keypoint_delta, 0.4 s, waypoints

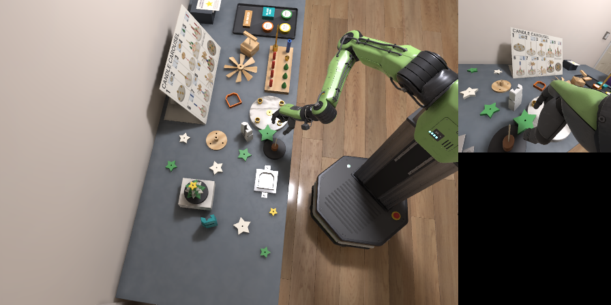R 152 1238 601, -30 93 -21, -65 -4 76, 31, tips 15 15 124, 15 79 126, 6 44 74, -10 40 66. Base. Camera 2164, -4 93 37, 100 4 0

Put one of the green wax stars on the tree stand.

R473533527504508518507504533t500496500i500503500m500500500r500500500 B500500500
